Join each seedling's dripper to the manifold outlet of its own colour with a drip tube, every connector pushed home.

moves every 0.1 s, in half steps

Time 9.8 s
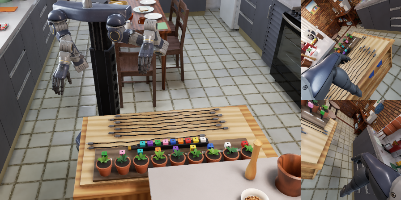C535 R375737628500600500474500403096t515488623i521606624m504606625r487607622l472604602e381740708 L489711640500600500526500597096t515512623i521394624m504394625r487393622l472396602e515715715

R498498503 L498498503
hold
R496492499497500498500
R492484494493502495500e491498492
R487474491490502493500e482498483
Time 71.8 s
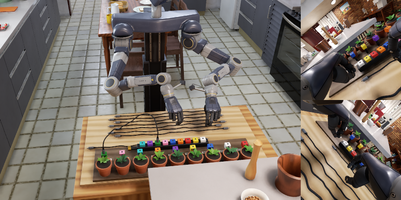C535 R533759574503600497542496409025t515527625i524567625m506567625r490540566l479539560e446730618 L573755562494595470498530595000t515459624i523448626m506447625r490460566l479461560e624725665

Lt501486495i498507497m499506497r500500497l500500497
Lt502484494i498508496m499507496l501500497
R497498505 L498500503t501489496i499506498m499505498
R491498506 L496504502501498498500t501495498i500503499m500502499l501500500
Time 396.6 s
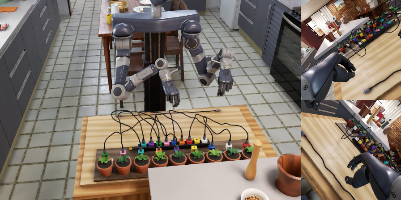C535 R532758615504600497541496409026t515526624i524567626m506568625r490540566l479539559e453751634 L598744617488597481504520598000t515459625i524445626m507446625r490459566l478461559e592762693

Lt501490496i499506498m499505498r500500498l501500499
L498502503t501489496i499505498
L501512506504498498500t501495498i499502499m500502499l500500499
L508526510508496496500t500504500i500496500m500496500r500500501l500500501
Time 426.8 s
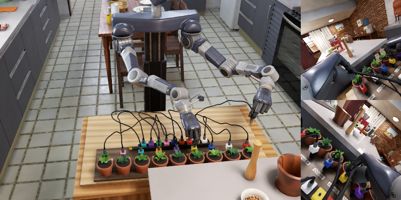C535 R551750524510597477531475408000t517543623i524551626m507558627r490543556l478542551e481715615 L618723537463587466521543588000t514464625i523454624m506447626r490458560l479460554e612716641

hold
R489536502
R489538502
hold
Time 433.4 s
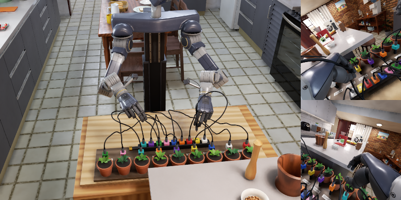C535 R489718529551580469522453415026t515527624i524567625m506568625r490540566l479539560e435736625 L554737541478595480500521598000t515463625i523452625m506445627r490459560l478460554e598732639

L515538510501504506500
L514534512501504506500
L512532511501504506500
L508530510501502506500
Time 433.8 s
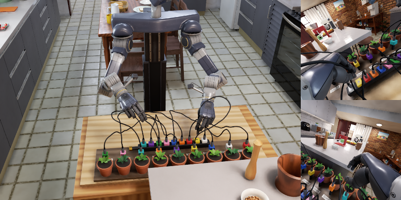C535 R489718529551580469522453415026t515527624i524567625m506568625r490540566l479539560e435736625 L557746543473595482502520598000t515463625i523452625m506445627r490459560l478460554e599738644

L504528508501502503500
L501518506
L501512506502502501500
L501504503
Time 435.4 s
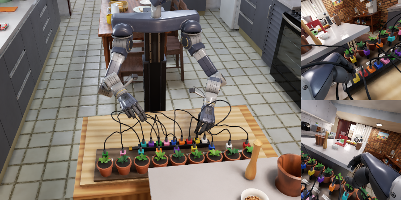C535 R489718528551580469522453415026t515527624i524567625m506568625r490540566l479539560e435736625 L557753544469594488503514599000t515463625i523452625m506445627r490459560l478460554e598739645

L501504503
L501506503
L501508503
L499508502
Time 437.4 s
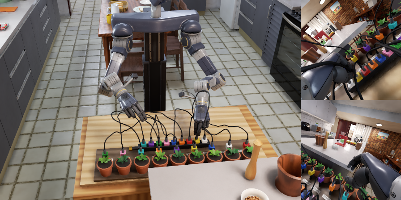C535 R488718529551580469522453415026t515527624i524567625m506568625r490540566l479539560e435736625 L556755545496597477508523597000t515461625i523452625m506445627r490457558l478459552e597740645

hold
hold
hold
hold
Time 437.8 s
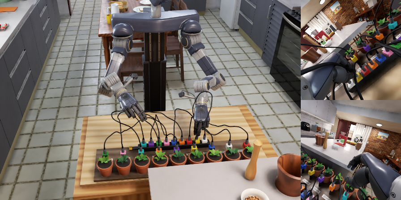C535 R488718529551580469522453415026t515527624i524567625m506568625r490540566l479539560e435736625 L556755545496597477508523597000t515461625i523452625m506445627r490457558l478459552e597740645

hold
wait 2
L503512502t500489496i499504498
L503516502t501488496m499509496r500500499l500500499
L503520502i499505498
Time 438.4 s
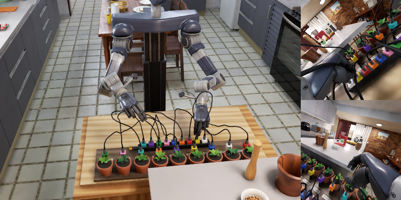C535 R488718529551580469522453415026t515527624i524567625m506568625r490540566l479539560e435736625 L556755545496597477508524597000t516460625i524452625m506444627r490458558l478459552e597740645

L503526502r500499498
L503530502l500499499
L502536504
L502540501
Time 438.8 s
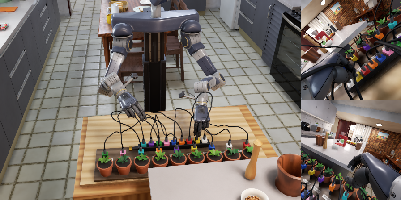C535 R488718529551580469522453415026t515527624i524567625m506568625r490540566l479539560e435736625 L556756545496597475508525597000t516458624i525452625m506444627r490457556l478458551e597741646

L502542501
hold
Lt499494498i498504499m500509497r500501501l501501501
hold
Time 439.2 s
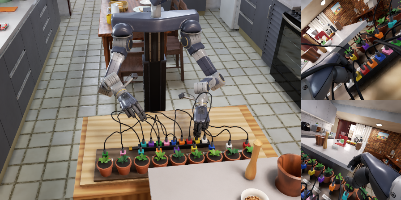C535 R488718529551580469522453415026t515527624i524567625m506568625r490540566l479539560e435736625 L556757545496597475509525596000t516458624i525451625m506443627r490457556l478458551e597742647

Lr500501502l501501502
hold
hold
hold
L502528501
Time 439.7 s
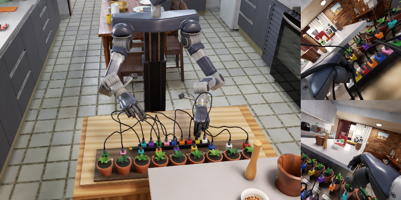C535 R488718529551580469522453415026t515527624i524567625m506568625r490540566l479539560e435736625 L556757545497597475508525596000t516459624i524452625m506443627r490458558l478459553e597742647

L502522501504500501500
L501510503502500501500
L499502504r500500501l500500501
L499496504500500500500t500496499i499501500m500506497r500500502
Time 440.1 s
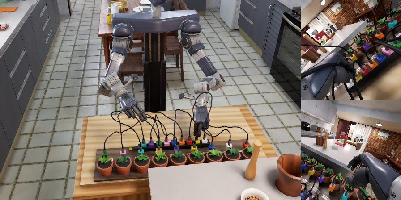C535 R489718528551580469522453415026t515527624i524567625m506568625r490540566l479539560e435736625 L556757545496597476508525597000t516459624i524452625m506444627r490458559l478459553e597742647

L499494504t499499499i500496500m500503497r500502504l501501504
L499494504t499509500i500487501m501494498r500502504l500500504
L499492504t499503500i501494500m501500498r500501504l500500504
L503490502t499510500i500488500m500492499r500501503l500500503
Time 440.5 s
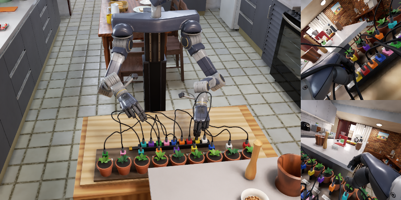C535 R489718529551580469522453415026t515527624i524567625m506568625r490540566l479539560e435736625 L556756545496597475508525597007t515465624i525443626m507441626r490460564l478460558e597742647

R501500503 L509488501t500504500i499496500m500496499r500500502
L514476500503500499500t500509500i499490500m500491499r500500502
L520460499507500500500t500503500i500496500m500497500l500501501e516466477
L517442500512500501500t500505500i500494500m500495501e515450467
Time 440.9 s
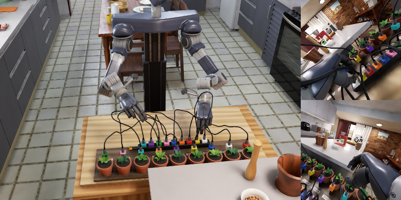C535 R489718529551580469522453415026t515527624i524567625m506568625r490540566l479539560e435736625 L560749545496598479508521597023t515472624i524434625m506433625r490460566l478460559e599738644

L515430503513500502500t500504500e510446463
L510420510511502502500i500497500l501500500e508448467
L510418514507500500500t500503500i500498500m500498500e511452473
L511414520i500498500e512454479
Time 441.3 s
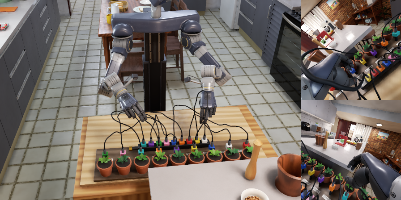C535 R489718529551580469522453415026t515527624i524567625m506568625r490540566l479539560e435736625 L562732546496599486508515599031t515476624i524430626m506430625r490460566l479461560e602727638

L514416526e513456485
L521424536t500501500m500499500
L527432545
L533442551
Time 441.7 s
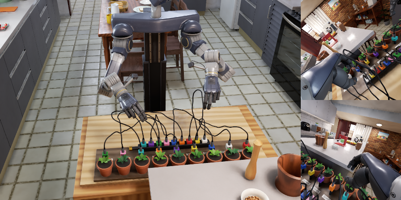C535 R489718529551580469522453415026t515527624i524567625m506568625r490540566l479539560e435736625 L566718553496599486508515599033t515477624i524429626m507429625r490460566l479461560e606720637

L534450552
L527466542
L517478528
L507488514
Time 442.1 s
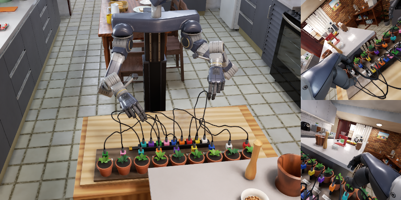C535 R489718529551580469522453415026t515527624i524567625m506568625r490540566l479539560e435736625 L572710562496599485508515599033t515477624i524429626m507429625r490460566l479461560e610718640

L501496506
hold
hold
hold
hold
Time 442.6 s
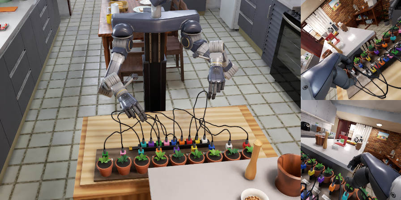C535 R489718529551580469522453415026t515527624i524567625m506568625r490540566l479539560e435736625 L573710562496599486508515599033t515477624i524429626m507429625r490460566l479461560e610718640

R498488513502502501500t500499500i500501500m500501500 L504496508
R496476527502502504500t500496500i500503500m500503500 L510492517t500501500i500499500m500499500
R493460546504502508500 L519484530498502499500
R489448563509502511500t500496500i500504500m500504500 L526478540t500502500i500498500m500499500
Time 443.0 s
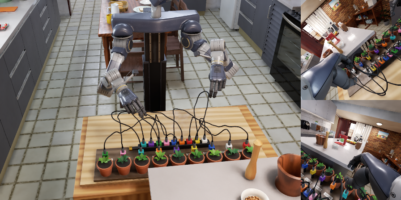C535 R488715532549582470522455414030t515524624i524569625m506569625r490540566l479539560e434735625 L574709564496599486508514599034t515477624i524429626m507428625r490460566l479461560e612718642

R489446577510502514500e475470490 L534472550498500499500i500499500e525492524
R489456584510504514500t500497500i500503500m500503500e473474494 L537470556t501502500i500498500m500498500e528492526
R487470590511504512500e476482500 L536472561i500499500e525496527
R486480595511502512500t500497500i500503500m500502500 L532476563498500499500t500502500i500498500m500498500e525498531
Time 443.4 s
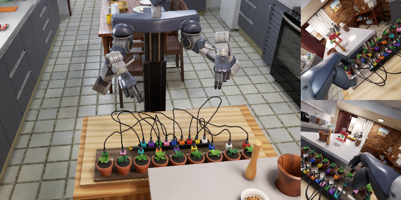C535 R485704551540588475524464410038t515520624i524573625m506573625r490540566l479539560e428731624 L583702577496599485509516598038t515480624i524427626m507426626r490460566l479461560e618717647

R486486599510502514500i500502500 L530480566e538490548
R485488601512502515500t500497500i500502500m500502500 L528486570t500503500i500497500m500498500e546480560
R487488600513502513500m500502500 L526486571499502497500i500498500e548476569
R488488599511502512500t500498500i500502500m500502500e472468498 L524488572t500503500i500498500m500498500e543476573
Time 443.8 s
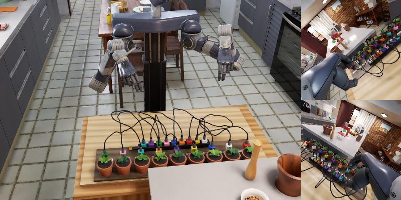C535 R482702573530594481524473407043t515518624i524576626m506576625r490540566l479539560e424728625 L589699591498599483509517598043t515482624i524424626m507424626r490460566l479461560e627714660

R487488593511502512500e451450505 L519490564e535478570
R486490585509502511500m500501500e436436512 L517492553500500500500i500499500m500498500e525482563
R489494563509502508500i500501500m500501500e444442515 L510494538e515490539
R493498542507500505500e462458513 L506496523
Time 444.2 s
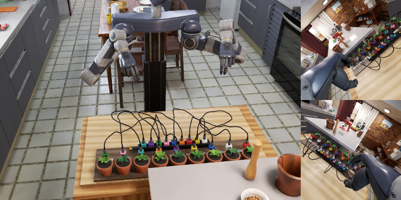C535 R479700590522597486524481405045t515517624i524577626m507577625r490540566l479539560e412716627 L593697603498598483510517598046t515484624i524423626m507422626r490460566l479461560e633710673

R496498519e483480508 L502498511
Re496494502
hold
hold
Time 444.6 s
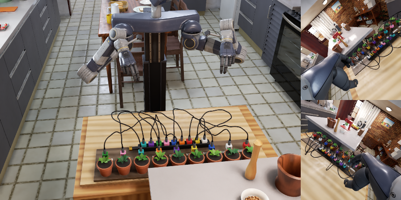C535 R479700592521597488524483405046t515517624i524578625m507578625r490540566l479539560e410714628 L593697604498599483510517598046t515484624i524423626m507422626r490460566l479461560e633710674

hold
hold
L499498502
hold
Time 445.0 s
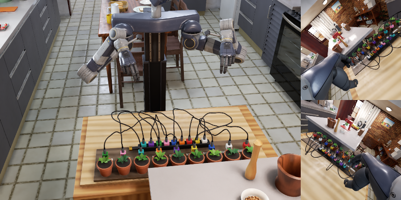C535 R479700593521597488525483405046t515517624i524578626m507578625r490540566l479539560e410714628 L593697604498599483510517598046t515484624i524423626m507422626r490460566l479461560e633710674

hold
hold
hold
hold
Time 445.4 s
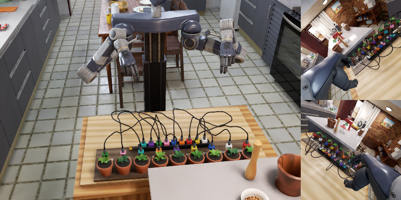C535 R479700593521597488525483405046t515517624i524578626m507578625r490540566l479539560e410714628 L593697604498599483510517598046t515484624i524423626m507422626r490460566l479461560e633710674

hold
hold
hold
hold
